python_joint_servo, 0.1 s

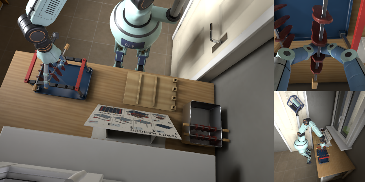R joints 43 25 102 9 45 -106, 374 -336 228, 7 0 -100, 55 84 4, 71, tips 0 -11 147, 7 5 147, -97 56 127. Torso joints 306. Base. Camera 689 14 993, -32 6 -95, -14 99 10
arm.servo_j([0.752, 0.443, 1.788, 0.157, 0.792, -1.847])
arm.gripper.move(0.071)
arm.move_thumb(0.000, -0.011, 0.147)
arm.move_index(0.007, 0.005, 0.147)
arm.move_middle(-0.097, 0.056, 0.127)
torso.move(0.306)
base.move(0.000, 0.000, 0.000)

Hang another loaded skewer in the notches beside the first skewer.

arm.servo_j([0.799, 0.543, 1.718, 0.171, 0.764, -1.991])
arm.gripper.move(0.056)
arm.move_thumb(0.000, -0.006, 0.145)
arm.move_index(0.003, 0.000, 0.144)
arm.move_middle(-0.098, 0.056, 0.126)
